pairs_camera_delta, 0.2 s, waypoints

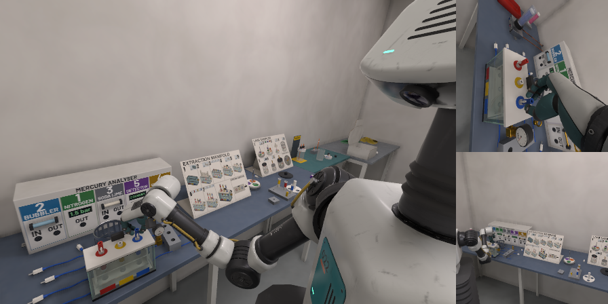R -314 269 720, -12 80 58, -99 -9 -8, 14, tips 15 32 124, 24 60 125, 5 62 124, -10 43 56, -22 41 51. Base. Camera 685, 7 -94 -33

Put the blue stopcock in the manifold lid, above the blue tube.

position x=-6 y=-17 z=-6 grip=+7 thumb thumb_x=+0 thumb_y=-3 thumb_z=+0 index index_x=+0 index_y=+5 index_z=+0 middle middle_x=+1 middle_y=+2 middle_z=+0 ring ring_x=+0 ring_y=-2 ring_z=+5 little little_x=+0 little_y=-2 little_z=+5 | base forward=+0 left=+0 turn_left=+0.0
